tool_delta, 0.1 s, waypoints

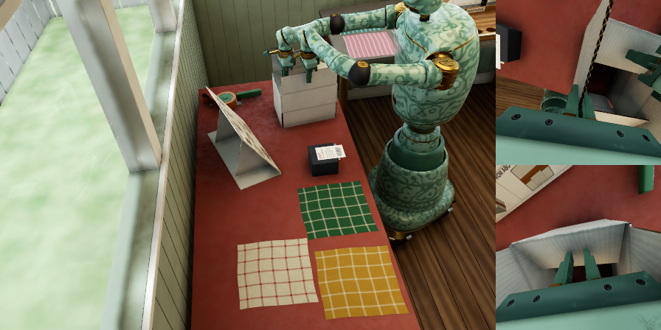R 47 1164 1738, -8 98 -17, -19 15 97, 20. L 148 1101 1638, -1 100 3, -19 -3 98, 3. Base. Camera 1353, -8 70 71, 99 11 0

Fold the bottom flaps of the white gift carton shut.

R505501513501500500500 L500500500500500501497 B500500500
